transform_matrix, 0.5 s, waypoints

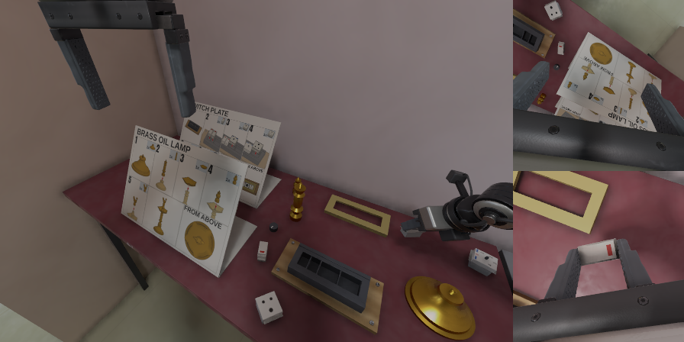R 560 -309 108, 49 11 -86, 23 -97 1, 44. L 346 208 460, 0 0 -100, 0 100 0, 110. Base. Head 12 36. Camera 125 19 544, 79 17 -59, 21 -98 0
right matrix: 0.841 0.228 0.491 0.560 0.201 -0.974 0.108 -0.309 0.503 0.008 -0.864 0.108; gripper: 0.044
left matrix: -1.000 -0.002 -0.001 0.346 -0.002 1.000 -0.001 0.208 0.001 -0.001 -1.000 0.460; gripper: 0.110
base: 0.000 0.000 0.000
head: 0.212 0.634

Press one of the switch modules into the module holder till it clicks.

right matrix: 0.576 0.744 0.338 0.496 0.646 -0.668 0.370 -0.179 0.501 0.005 -0.866 0.121; gripper: 0.034
left matrix: -1.000 -0.001 0.000 0.346 -0.001 1.000 0.000 0.208 0.000 0.000 -1.000 0.460
